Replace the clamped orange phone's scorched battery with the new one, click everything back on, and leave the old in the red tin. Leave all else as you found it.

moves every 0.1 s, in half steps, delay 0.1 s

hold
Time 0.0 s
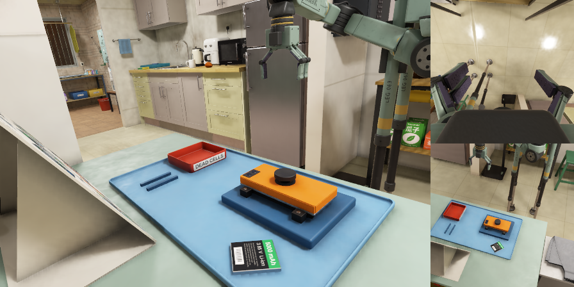C520 R549525459500600500428500570120e616484516

Re495510502
Re488526504
hold
hold
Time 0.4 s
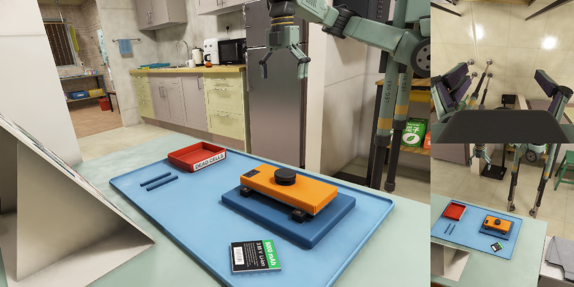C520 R549525459500600500428500570120e615487517

hold
hold
hold
B506499500
B518498500
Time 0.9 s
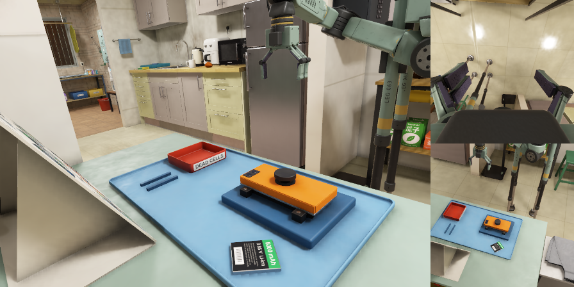C520 R549525459500600500428500570120e614487517

B533496500
B546495500
B555494500
B559493500
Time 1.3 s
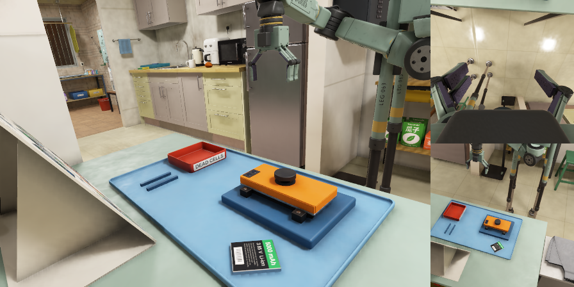C520 R535525447500600500428500570120e600487505

B558493501
B553494501
B542495500
B529497500
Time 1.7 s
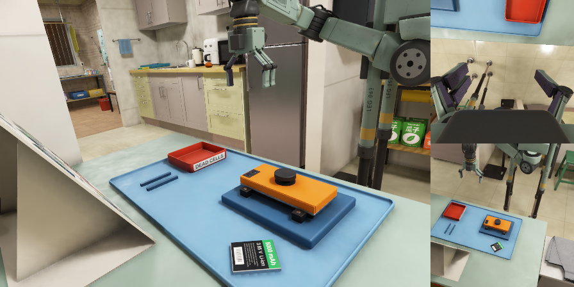C520 R518525433500600500428500570120e586487493

B514498500
hold
hold
hold
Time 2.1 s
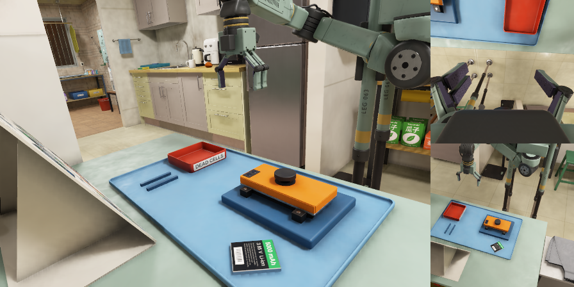C520 R515525431500600500428500570120e580487488

hold
hold
hold
R502500488500498500500
R504500470500496500500
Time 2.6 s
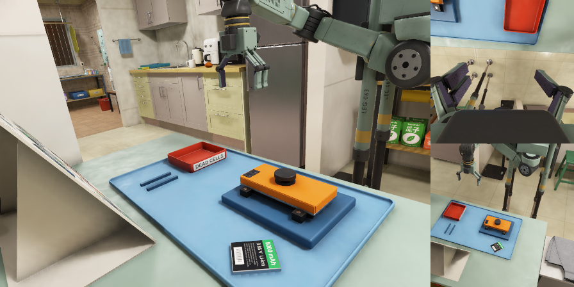C520 R515525430500600500428500570120e580487488

R510498442500486500500
R513498420500472500500e460494474
R514498403500456500500e449492463
R517500396500444500500e441498456
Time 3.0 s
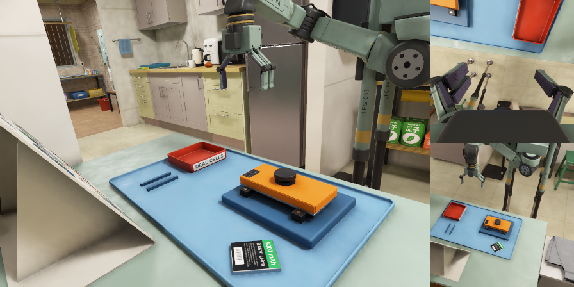C520 R517525416500600500418500558120e571486482

R517500396500438500500e437504451
R517500402500436500500e439506449
R515502408498436499500e442508448
R513504413498436499500e444514447
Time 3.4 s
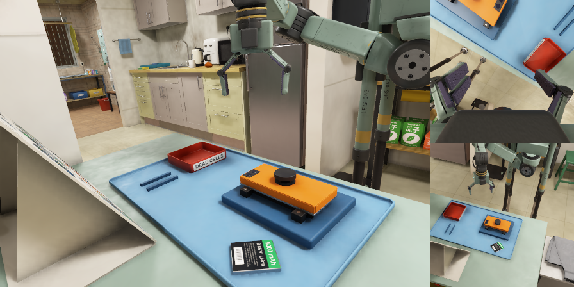C520 R521525394500600501401500515120e558486471

R512506415498434499500e448514444
R514506418500434500500e451512441
R512508422499434502500e455512440
R512512424498436499500e459514441
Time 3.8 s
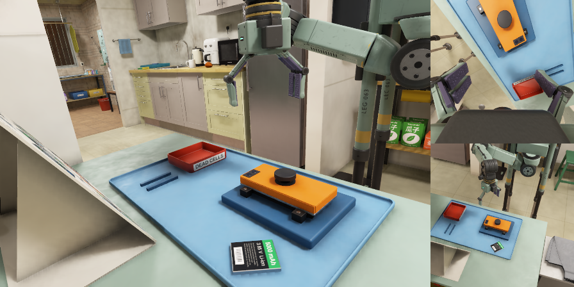C520 R524526376500600501406500465120e547489458

R510520440498448499500e477496456
R507524454499460502500e489486471
R505522474499476502500e494496485
R501518490
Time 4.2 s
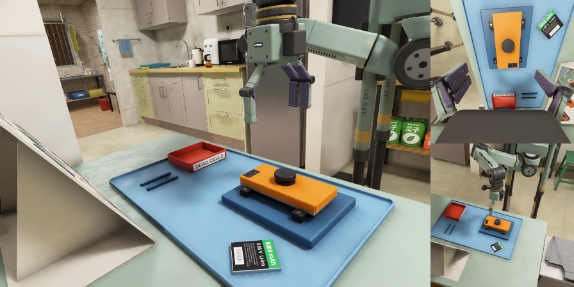C520 R526530364500600500425500434120e543488450

hold
hold
hold
hold
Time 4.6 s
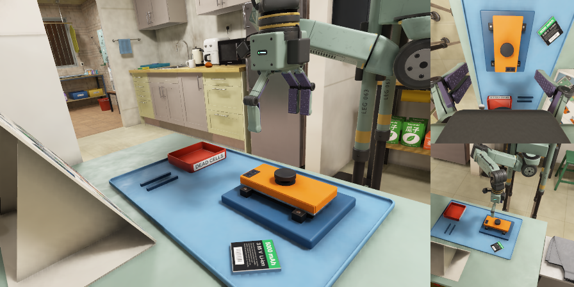C520 R526532364500600500426500433120e543489450

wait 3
R500508494
R503516486500500500470
R505532474
R504546470500502500500
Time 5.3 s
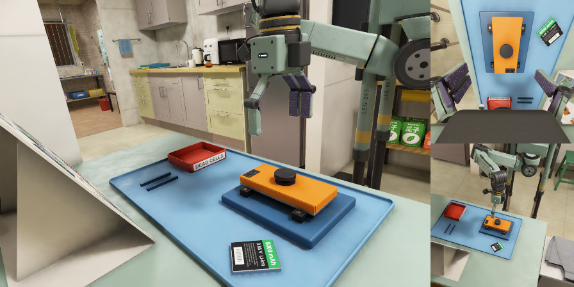C520 R526534362500600500425500433118e542491448

R503552478e487520487
R502546488e493514495
R501532496e497510501
R501520498
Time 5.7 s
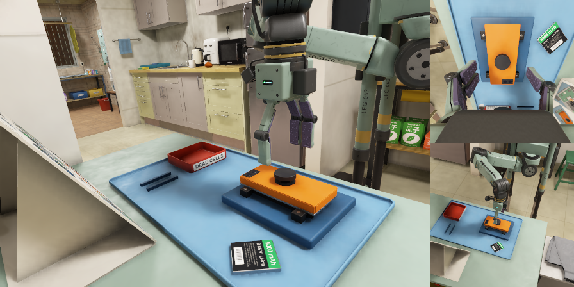C520 R527545357500600500425500434090e540494446

R500508500
hold
hold
hold
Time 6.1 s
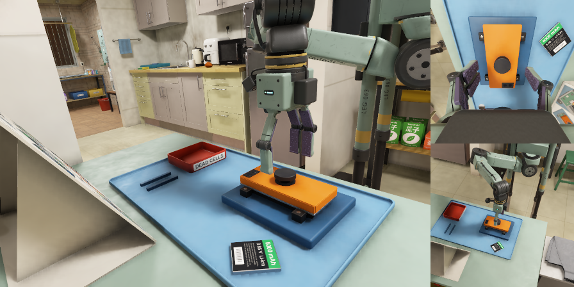C520 R527546357500600500425500434090e540495446

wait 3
R500506500500500500465
R500514500
R500524500
R500530500
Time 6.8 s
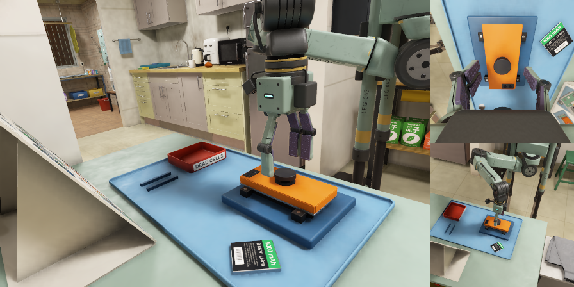C520 R527549357500600500425500434078e539496447

R500526500
R500516500
hold
hold
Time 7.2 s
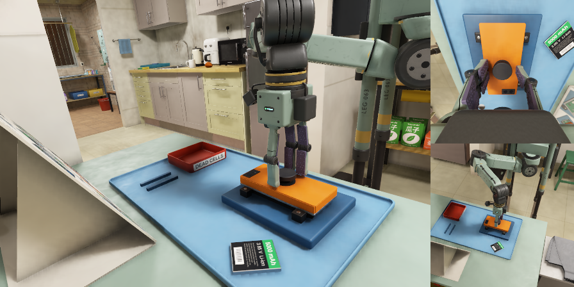C520 R527553357500600500425500434055e539498447

R500500500500500500475
hold
hold
hold
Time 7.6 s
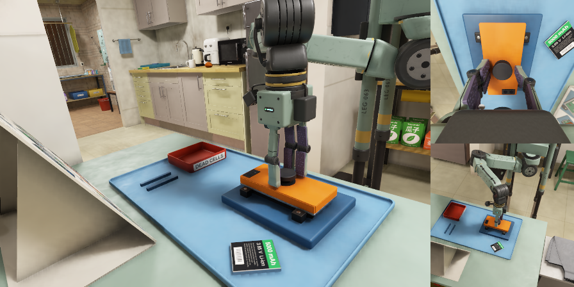C520 R527553357500600500425500434046e539499447

hold
hold
hold
hold
